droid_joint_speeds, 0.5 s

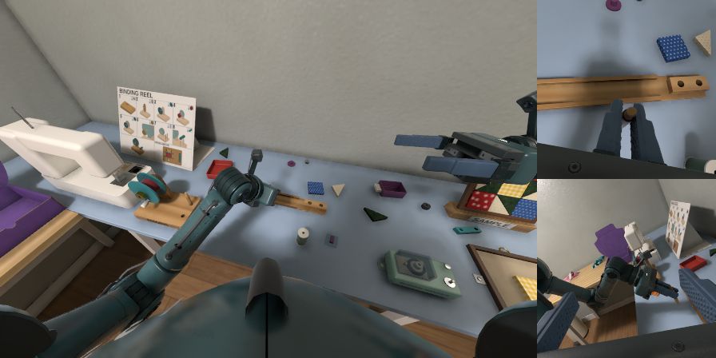R joints 6 44 28 118 -52 81 -28, 363 -256 354, 24 97 -7, 93 -25 -27, 110. L joints 26 10 -40 113 17 -83 16, 483 -8 112, 56 -38 -73, -55 -84 1, 11. Torso joints 383. Base. Head 0 45. Camera 111 -1 534, 71 0 -70, -1 -100 0

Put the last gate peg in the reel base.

[0.00, 0.00, 0.00, 0.00, 0.00, 0.00, 0.00, 0.00, -0.31, 0.23, 0.32, 0.39, -0.44, -0.30, 0.51, 1.00, 0.000, 0.000, 0.000, 0.000, 0.00, 0.00]
